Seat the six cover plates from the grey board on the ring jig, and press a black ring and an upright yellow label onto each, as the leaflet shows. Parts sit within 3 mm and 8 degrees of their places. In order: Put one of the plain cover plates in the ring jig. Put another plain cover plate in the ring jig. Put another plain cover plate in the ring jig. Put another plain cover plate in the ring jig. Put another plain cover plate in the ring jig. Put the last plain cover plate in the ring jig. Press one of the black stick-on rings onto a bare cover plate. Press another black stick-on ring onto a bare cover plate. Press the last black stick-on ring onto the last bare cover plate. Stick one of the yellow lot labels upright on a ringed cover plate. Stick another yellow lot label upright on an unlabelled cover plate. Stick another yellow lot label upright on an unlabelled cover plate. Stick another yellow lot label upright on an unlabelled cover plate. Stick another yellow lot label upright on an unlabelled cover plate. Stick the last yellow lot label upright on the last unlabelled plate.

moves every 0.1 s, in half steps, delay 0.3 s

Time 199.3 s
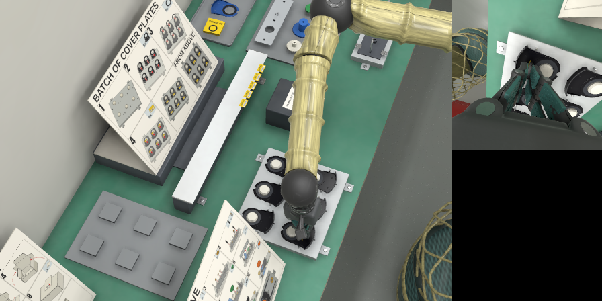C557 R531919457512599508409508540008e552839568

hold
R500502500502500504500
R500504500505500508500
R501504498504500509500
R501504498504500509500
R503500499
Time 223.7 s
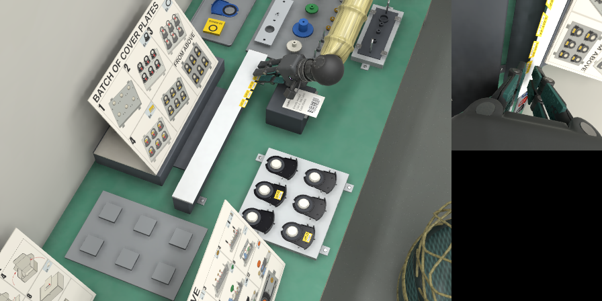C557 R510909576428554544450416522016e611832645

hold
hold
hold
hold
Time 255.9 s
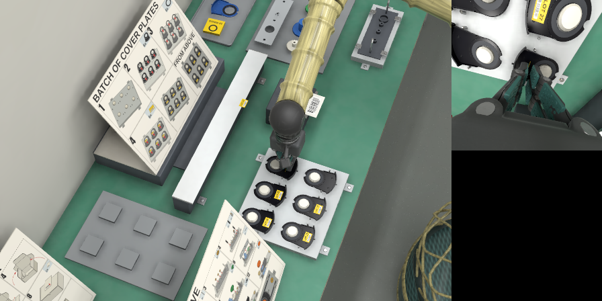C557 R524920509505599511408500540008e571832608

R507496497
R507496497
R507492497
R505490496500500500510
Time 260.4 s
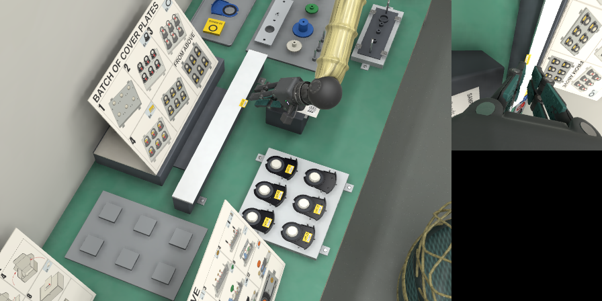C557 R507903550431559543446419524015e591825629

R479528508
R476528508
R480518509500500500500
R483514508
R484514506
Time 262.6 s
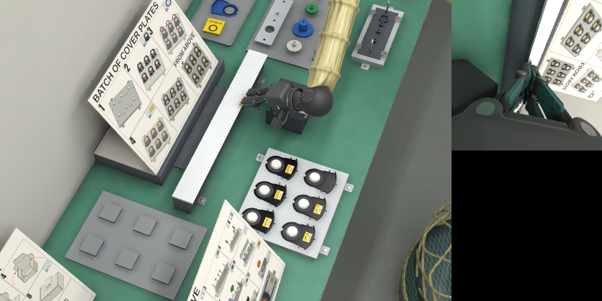C557 R500909553427551545452414520000e587828626

R563484431485500464500e491480485
R577492412481500455500e482478477
R584502401478500448500e474484470
R586516401477500447500e469494464
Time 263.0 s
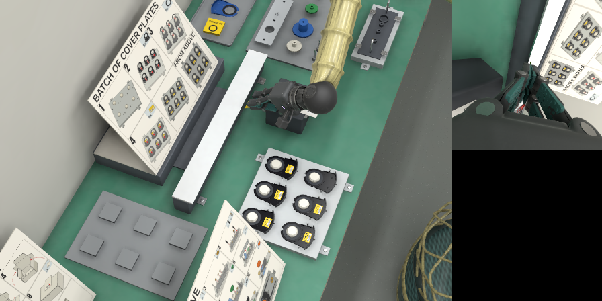C557 R506905547434562542443422525000e588826626

R585526403478502448500e464508460
R585532403478500448500
R586534401477500447500
R584532404476500449500
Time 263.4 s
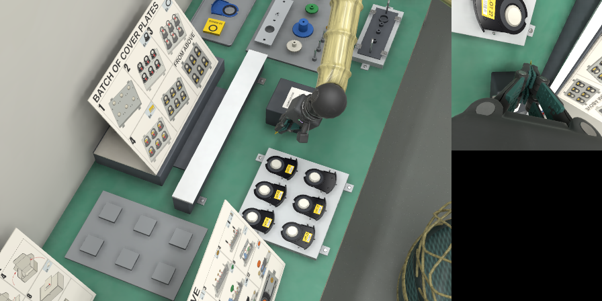C557 R524906526461587530420452535000e583823620

R579528413478500453500e468542465
R559520433483500463500
R539516456490500475500
R521508478494500487500
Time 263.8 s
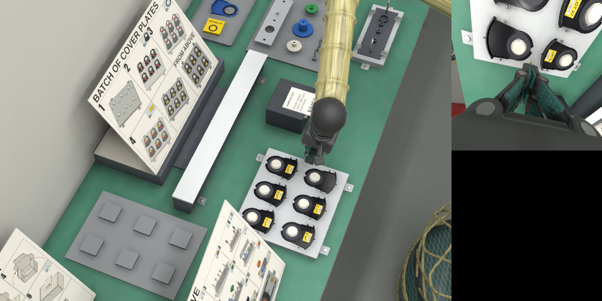C557 R542913506496599515409490540000e575827611

R509504489
hold
R501500498498500499500
hold
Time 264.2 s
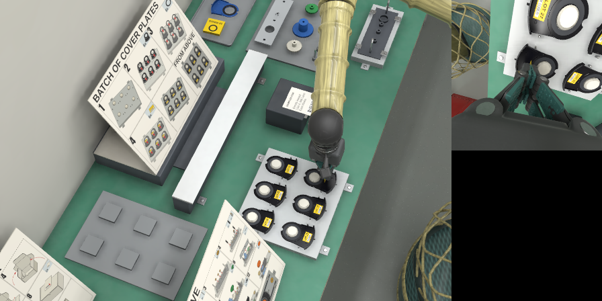C557 R549916498511599509409507540000e570832607

hold
hold
R499514497
R499526497
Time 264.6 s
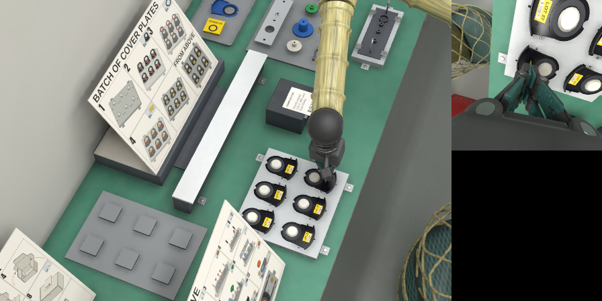C557 R550916497512599508409508540000e570833607

R501520498
hold
hold
R500500500
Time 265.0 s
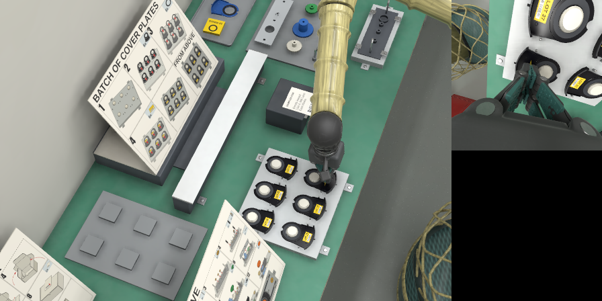C557 R549919497512599508409508540000e570834606

hold
hold
hold
R500500500500500500510
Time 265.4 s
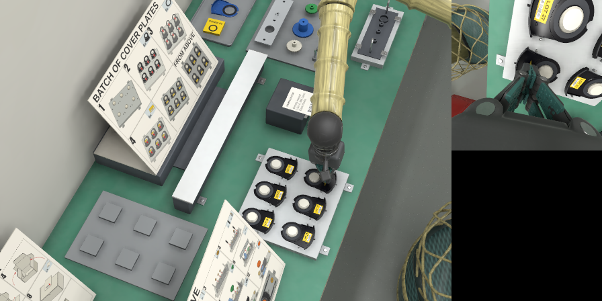C557 R549919497512599508409508540000e570834606

R500500500500500500503
hold
hold
hold
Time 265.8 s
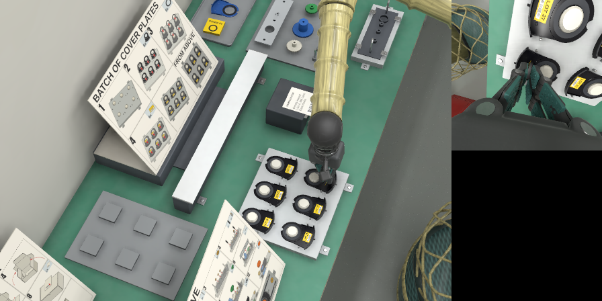C557 R549919497512599508409508540016e570834607

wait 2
R499502497502500504500
R499504497505500508500
R501504498505500510500
R503504499505500508500
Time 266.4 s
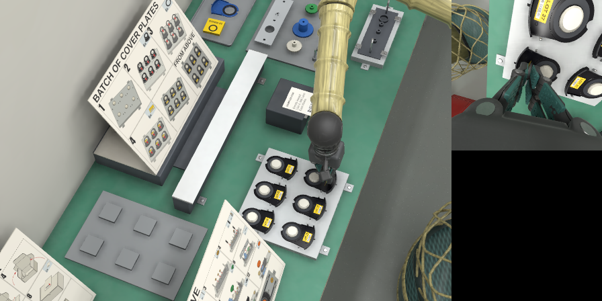C557 R549919497512599508409508540008e570834607

R503498499502500504500
R504492498501500503500
R507492497
R507494497
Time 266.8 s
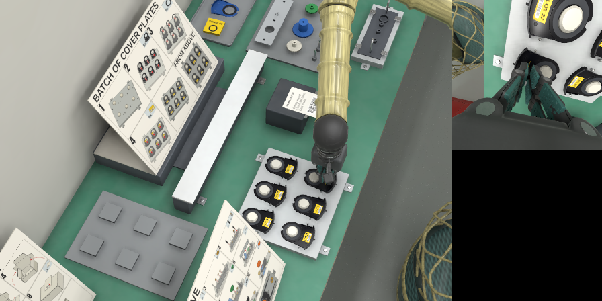C557 R550919497506599511408501540008e569832605

R505496496
R505496496
R507492497
R507488497500500500510
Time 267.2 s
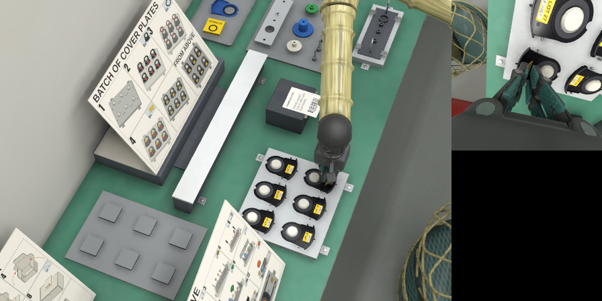C557 R551918496505599511408500540008e569831605

R503490492493500500500
R498496489485500502525
R495500490482502503500
R495500490486502500500
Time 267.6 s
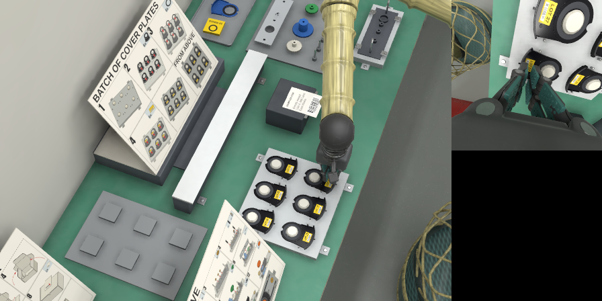C557 R552917496505599511408500540009e569830604

R497500493493500500500
hold
R501500498
hold
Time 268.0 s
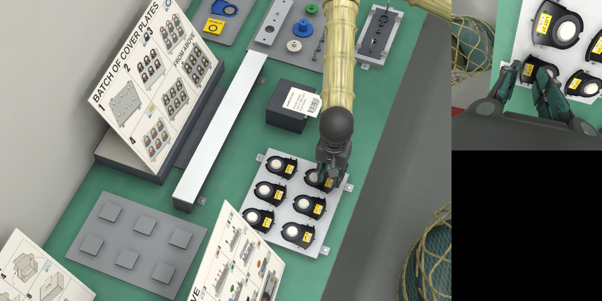C557 R551916494504600500409503541034e572833609

hold
R513510494498500499488
R523520491498500496500
R516524494e497522501
R504522498
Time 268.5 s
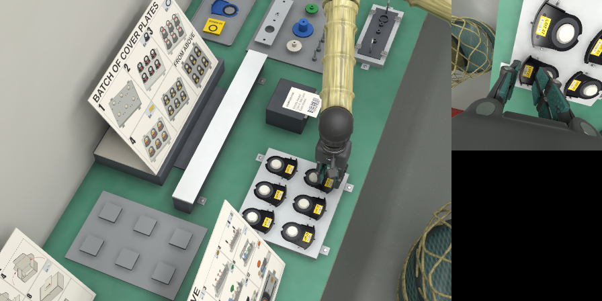C557 R551916493503600499409503540034e572833609

R502520501
R501516498
R501514498
hold
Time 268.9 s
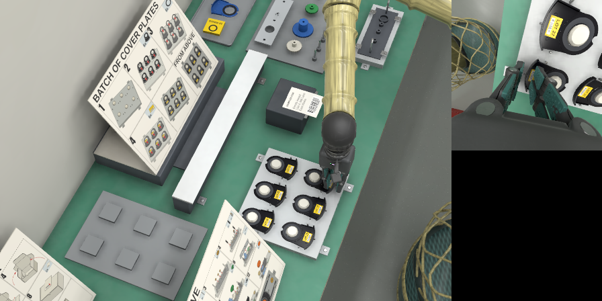C557 R554921492505600498409505540022e571837609

hold
R501490498
R498464499
R485428498500500500500
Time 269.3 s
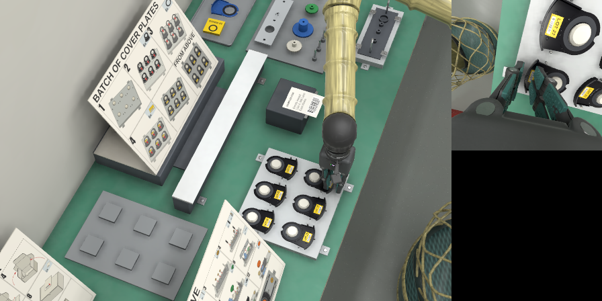C557 R554922492504600498409504540022e571837608

R468402494501500503500e504454498
R453394492501500503500e503450492
R443394490502500504540e499446483
R440396490502500504540e498448480
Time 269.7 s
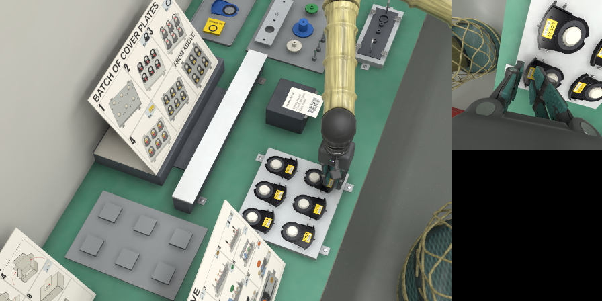C557 R553914492504600498409505540022e572832609

R444404491502500504540e497456479
R459428493501500503540
R474454496501500503537
R487478499
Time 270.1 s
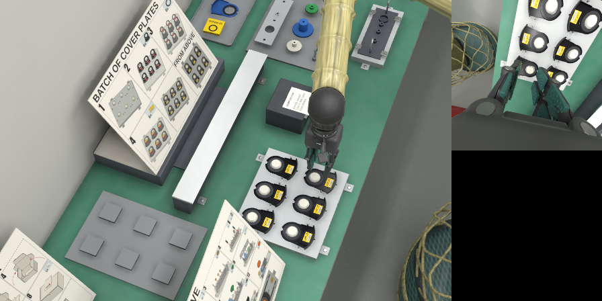C557 R541891490502600499409502540043e572821606

R494490498
hold
hold
hold
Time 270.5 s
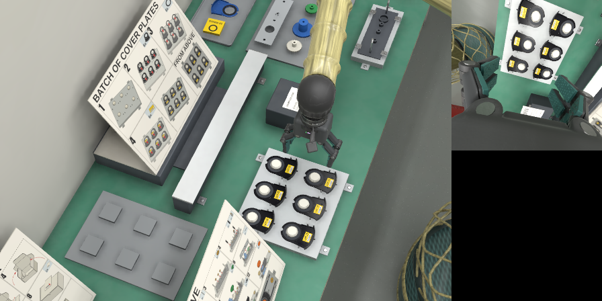C557 R534879489500600500409500540100e572816603

hold
hold
hold
hold
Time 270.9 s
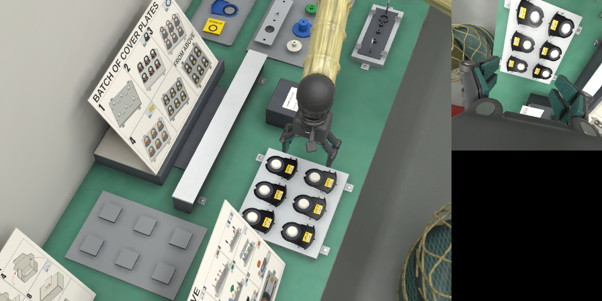C557 R534879489500600500409500540100e572816603

hold
hold
hold
hold
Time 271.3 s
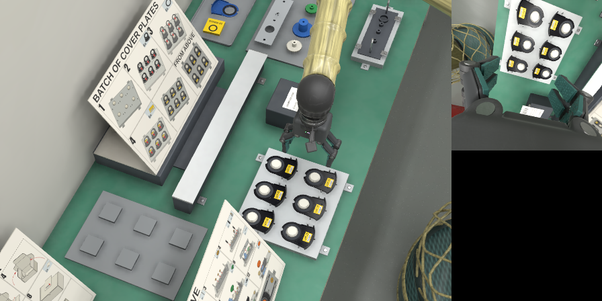C557 R534879489500600500409500540101e572816603

done
